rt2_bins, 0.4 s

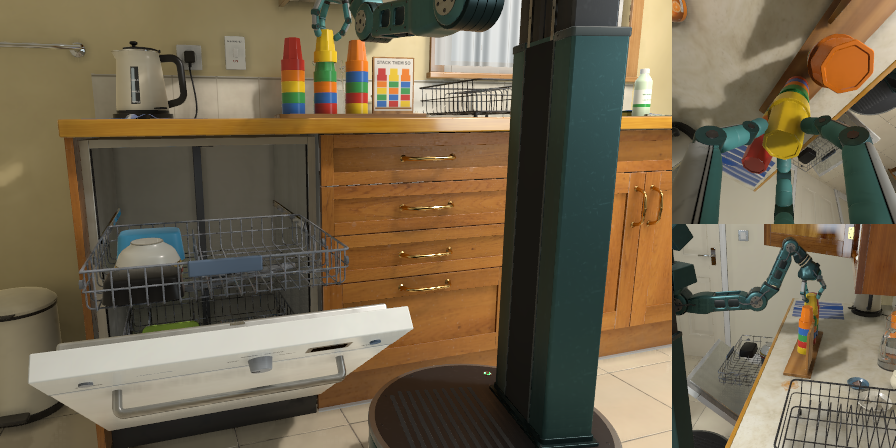R 304 -530 1148, 19 -6 -98, -24 96 -10, 44, tips 0 -30 152, 27 16 152, -26 15 152. Base. Camera 440 983 890, -10 -98 -19, -99 11 -1

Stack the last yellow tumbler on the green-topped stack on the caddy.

0 128 129 113 128 128 128 205 128 128 128 128 128 128 128 128 128 128 128 128
